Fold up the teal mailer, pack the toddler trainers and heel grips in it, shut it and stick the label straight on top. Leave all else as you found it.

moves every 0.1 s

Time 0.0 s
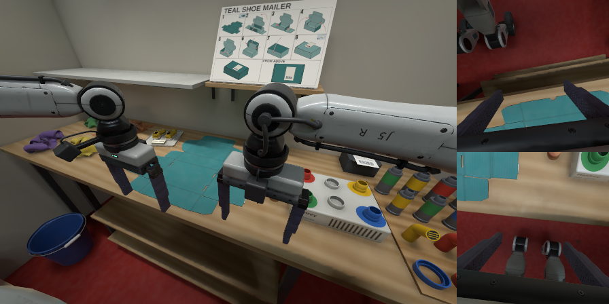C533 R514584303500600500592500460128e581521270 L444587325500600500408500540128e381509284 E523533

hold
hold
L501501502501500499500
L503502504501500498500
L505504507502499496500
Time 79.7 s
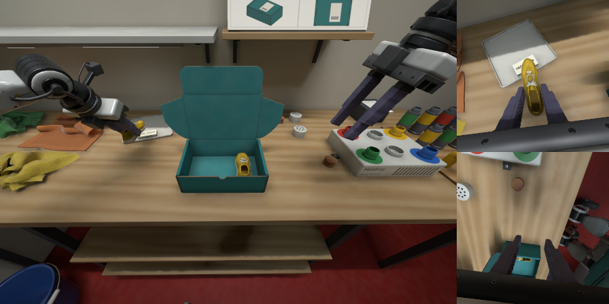C542 R569555332469595500500500400050e612502261 L418579363504585553599502489034e370534269 E508542

L529487445495514500500
L530487446495515500500
L534488449496514500500
L542490460e503493506
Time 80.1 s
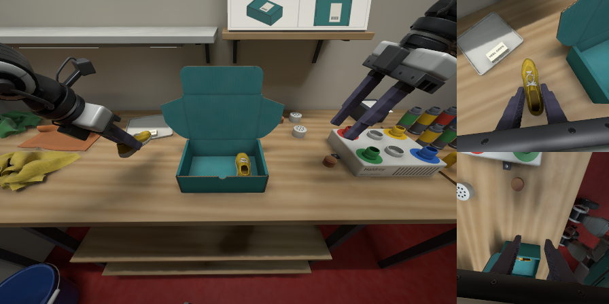C542 R569555332469595500500500400050e612502261 L431574340514588546595502469034e367534261 E508542

L551492472500500499500e512488525
L557494485501494499500e523482543
L559497494503491499500
L560499499504490499500
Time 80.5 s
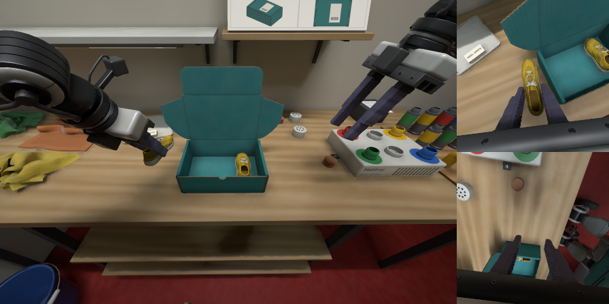C542 R569555332469595500500500400050e612502261 L455572332511587549597502475034e377527278 E508542

L559500500504489498500
L559500504504489498500e561481548
L559502507504490498500
L555510510503490499500
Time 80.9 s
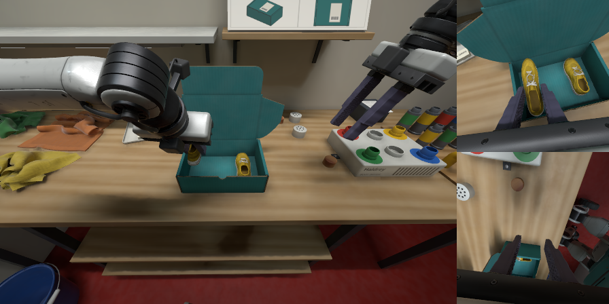C542 R569555332469595500500500400050e612501261 L478572333504584554599501490034e403519300 E508542

L548522511503492499500
L530539510502495499500
L512551508501499499500
L502542504
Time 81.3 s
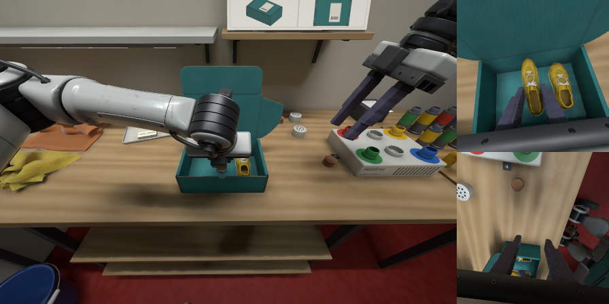C542 R569555332469595500500500400050e612501261 L495587338499582557600501501034e421526308 E508542

L500526501e498510501
L499517499
L499515499
L500510500
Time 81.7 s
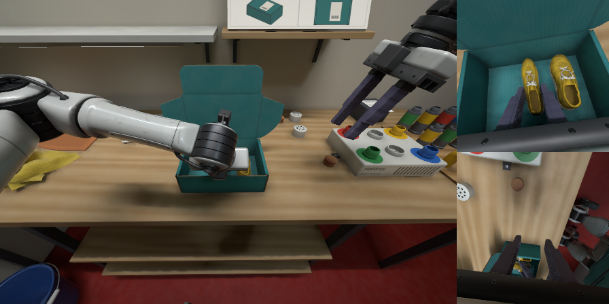C542 R569554332469595500500500400050e612501261 L495596338500582557600501500034e421529309 E508542

hold
hold
hold
L499500500500500499522
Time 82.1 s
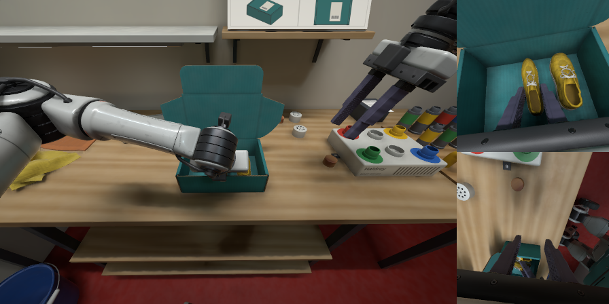C542 R569554332469595500500500400050e612501261 L495597338500582557600501500034e421530309 E508542

hold
L500500500500500500500
hold
hold
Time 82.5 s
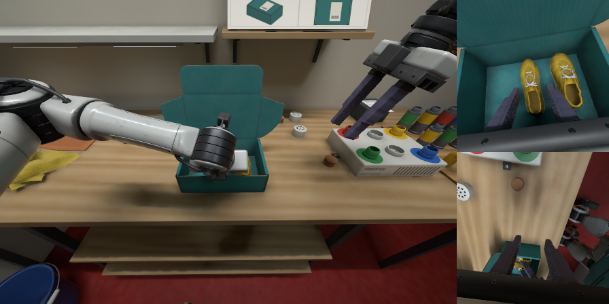C542 R569554332469595500500500400050e612501261 L495597338500582557600500500056e421530309 E508542

hold
L500488498
L500466497
L496452496500501500500
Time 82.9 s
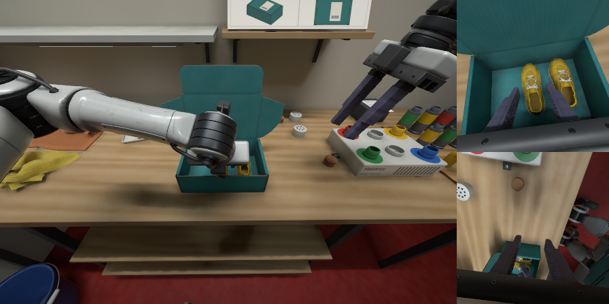C542 R569554332469595500500500400050e612501261 L495587337501582557600500499056e420527308 E508542

L487451495499503501500
L475460496497508501500
L463474497494517501500
L454486498492522501500e434504465
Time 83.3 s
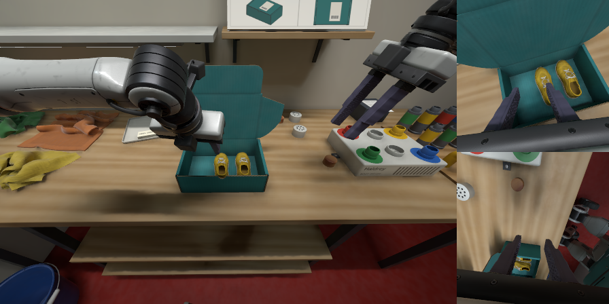C542 R569554332469595500500500400050e612501261 L482572336509585551598501481056e404521301 E508542

L450492498491522502500
L447495498494517502533
L441499500497508501500
L438501502
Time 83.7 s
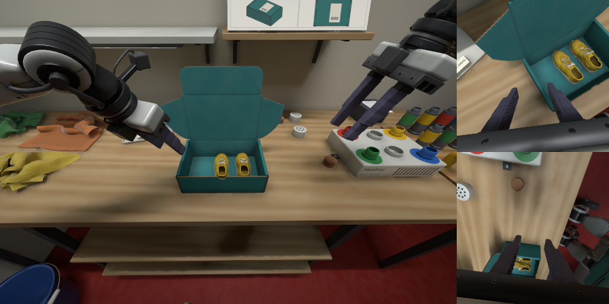C542 R569555332469595500500500400050e612502261 L457571335518589542593500462073e380527282 E508542

L438502505
L442504515500496501500
L447507528500489501500
L456510541500482501500
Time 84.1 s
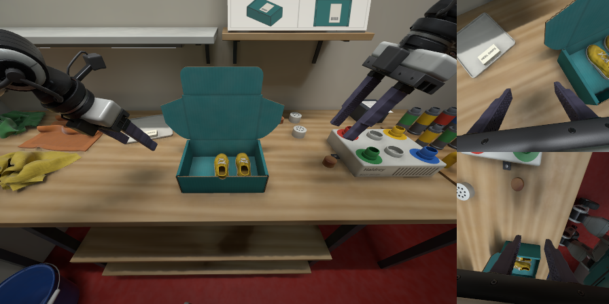C542 R569555332469595500500500400050e612502261 L433573344513589543596500472089e369532267 E508542

L467513550499477501500e511495520
L475515555499475501500e517494530
L478514558500475501500
L479516558500475501500
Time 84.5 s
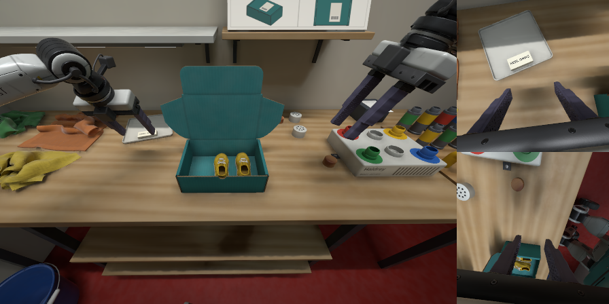C542 R569555332469595500500500400050e612501261 L421580368497590543600500508089e376531278 E508542

L480517558501475501500
L485513545501481501500
L494506522
L500500505502498500500
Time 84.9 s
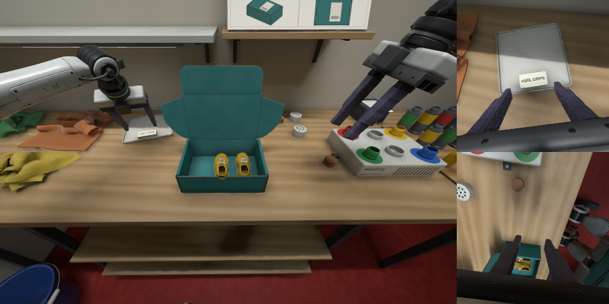C542 R569555332469595500500500400050e612501261 L416584383487590541596500529089e387531290 E508542

hold
L501500501
L500506504
L499515508499500500500
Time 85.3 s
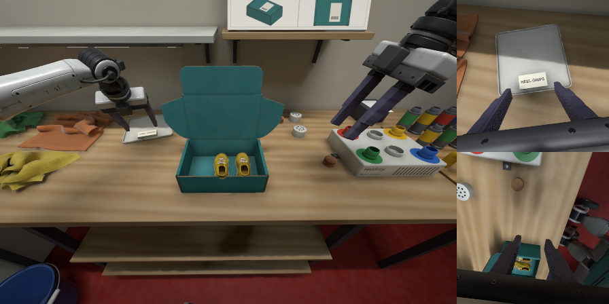C542 R569555332469595500500500400050e612501261 L416585384487590542596500530089e387532290 E508542

L498521511
L498523512499500500500
L496523511
L497523510
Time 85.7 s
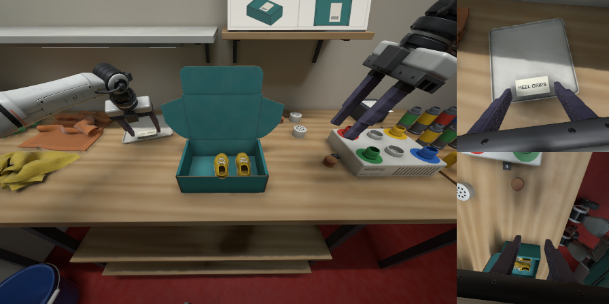C542 R569555332469595500500500400050e612501261 L414595388487591540595500530089e390535294 E508542

L498518508
L499509504500500500500
hold
hold
L500499499500500500497
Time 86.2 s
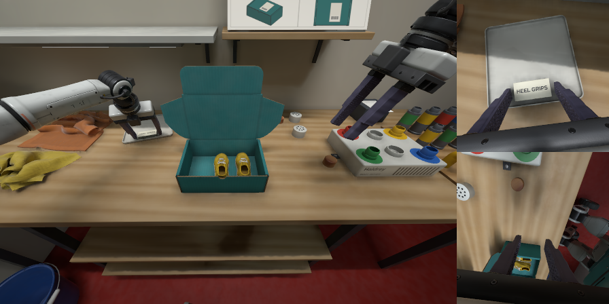C542 R569555332469595500500500400050e612501261 L414600390487591540595500530089e391537295 E508542

L500500500500500500496
L500500500
hold
L500500500500500500497
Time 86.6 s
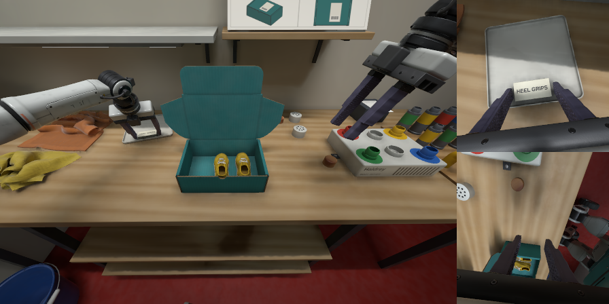C542 R569555332469595500500500400050e612501261 L414599390487591540595500530082e391537295 E508542

hold
L500500500500500500497
hold
L500500500500500500497
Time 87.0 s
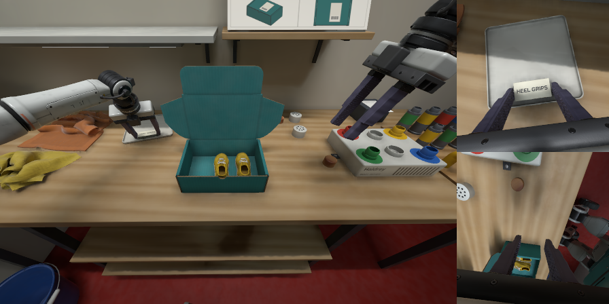C542 R569555332469595500500500400050e612501261 L414599390487591540595500530079e391537295 E508542

hold
L500500500500500500497
hold
hold
hold
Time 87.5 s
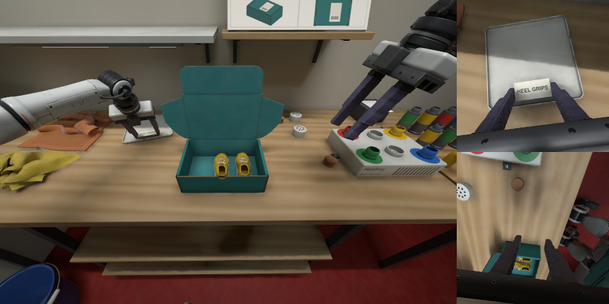C542 R569555332469595500500500400050e612501261 L414599390487591540595500530074e391537295 E508542

L501490496500500500497
L504471489500500500496
L506462481500500500508
L508467473e486485486
